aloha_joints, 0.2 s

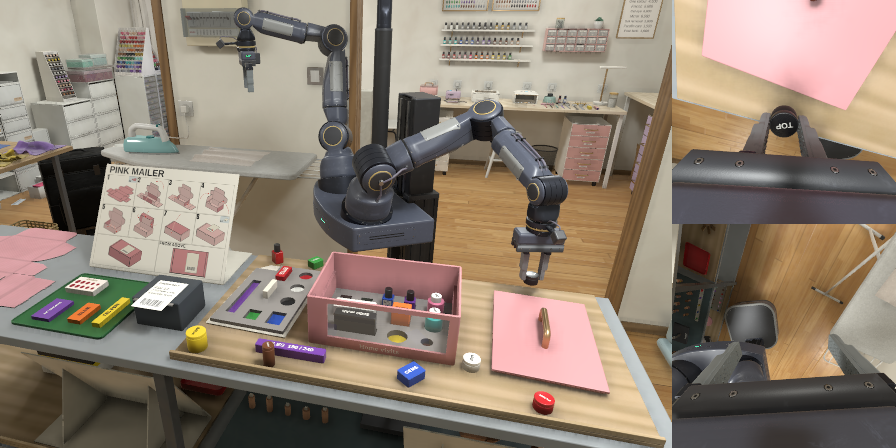R joints 26 -3 24 78 -19 104 -6, 342 -343 434, 0 0 -100, 0 -100 0, 110. L joints -2 -65 -90 90 -66 70 -16, -240 554 65, 0 1 -100, 95 -31 -1, 33. Torso joints 563. Base. Camera 520 1418 655, -25 -88 -40, -96 27 0
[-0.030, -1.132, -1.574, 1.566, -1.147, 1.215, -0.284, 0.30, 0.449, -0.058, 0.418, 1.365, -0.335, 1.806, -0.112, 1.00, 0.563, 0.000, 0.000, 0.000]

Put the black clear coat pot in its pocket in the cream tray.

[0.011, -1.059, -1.518, 1.696, -1.107, 1.204, -0.193, 0.00, 0.449, -0.058, 0.418, 1.364, -0.335, 1.807, -0.112, 1.00, 0.563, 0.000, 0.000, 0.000]
